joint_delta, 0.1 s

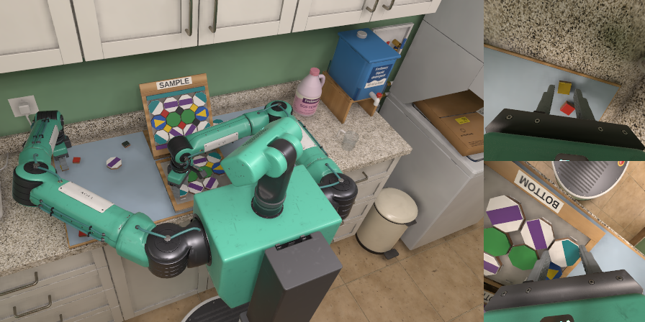R joints 85 7 -95 101 -96 85 50, 459 93 52, 0 0 -100, -71 70 0, 55. L joints 96 44 -116 59 105 -74 109, 726 468 45, -1 0 -100, 99 12 0, 37. Torso joints 651. Base. Camera -412 373 1207, 59 -35 -73, -41 -91 11

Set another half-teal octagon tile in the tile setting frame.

R495500495499494495500491 L490499502496498508499500 B500500500
